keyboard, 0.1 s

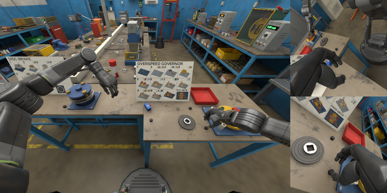R 372 508 292, 0 100 0, 9 0 100, 32, tips 15 23 124, 24 70 126, 6 70 125, -10 40 66, -21 39 60. L -207 399 420, 0 100 0, -87 0 49, 29, tips 15 -26 124, 24 -69 125, 6 -70 125, -10 -40 65, -21 -39 59. Base. Head 0 45. Camera 580, 0 71 71, 100 0 0

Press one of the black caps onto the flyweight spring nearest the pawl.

R> d1 f2 q1 x1 L> a28 w2 q8 z3
